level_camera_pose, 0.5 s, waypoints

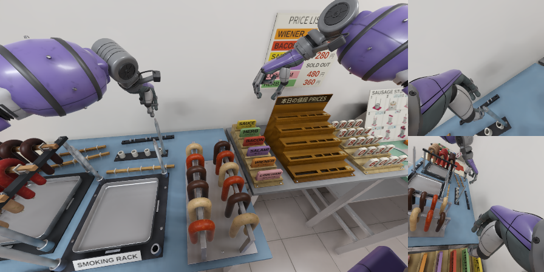R 217 195 452, 0 100 0, -92 0 40, 30, tips 15 24 124, 24 70 125, 7 69 125, -10 40 66. L -195 259 457, 0 100 5, 12 5 -99, 28, tips 15 -25 124, 23 -68 125, 7 -68 125, -10 -40 66. Base. Camera 1311, 0 65 76, 100 0 0
R554549363500600500408500540030t500500500i500500500m500500500r500500500 L451565364500600505512505401028t500500500i500500500m500500500r500500500 B500500500

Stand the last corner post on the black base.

Rt500501500 L451588365500600505513505401028t499499500r500500499
